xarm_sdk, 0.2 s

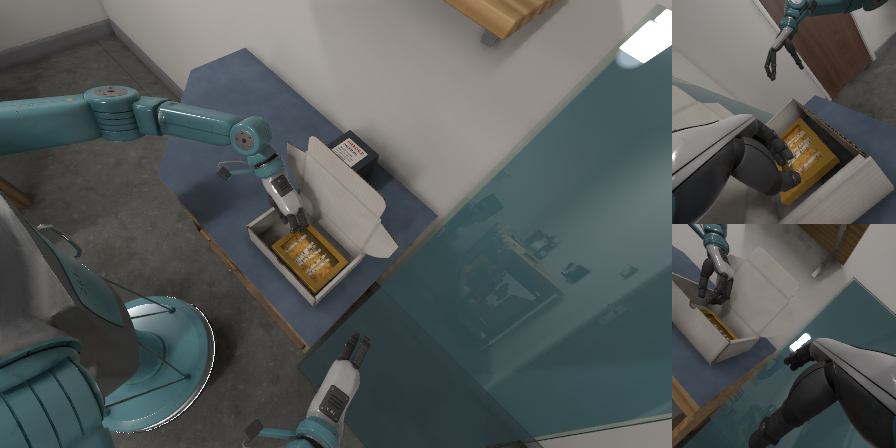R 406 -457 114, 41 8 -91, 89 18 42, 96, tips 15 -12 123, 21 106 124, 4 106 125. L 540 -155 68, 0 -21 -98, 0 98 -21, 19, tips 15 -30 124, 20 -64 125, 5 -64 125. Base. Camera 314 -395 735, 42 22 -88, 70 -69 16
right.set_servo_cartesian([405.7, -456.6, 113.5, 155.1, 0.2, 101.1])
right.set_gripper_position(850)
right.move_thumb(15.1, -12.0, 123.1)
right.move_index(21.2, 105.7, 124.2)
right.move_middle(4.1, 106.4, 125.3)
left.set_servo_cartesian([540.3, -155.0, 68.2, -168.1, 0.1, 179.7])
left.set_gripper_position(168)
left.move_thumb(14.9, -30.0, 124.4)
left.move_index(20.3, -63.8, 125.4)
left.move_middle(4.5, -64.2, 125.1)
base.move(0.0, 0.0, 0.0)

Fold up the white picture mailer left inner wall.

right.set_servo_cartesian([405.7, -456.5, 113.4, 155.1, 0.2, 101.1])
right.move_thumb(15.0, -12.0, 123.1)
right.move_index(21.2, 105.6, 124.3)
right.move_middle(4.0, 106.3, 125.3)
left.set_servo_cartesian([541.0, -134.4, 98.1, -170.1, -0.3, 180.2])
left.set_gripper_position(235)
left.move_thumb(15.0, -25.9, 124.4)
left.move_index(20.3, -67.4, 125.3)
left.move_middle(4.5, -68.2, 125.0)
base.move(0.0, -0.1, 0.0)
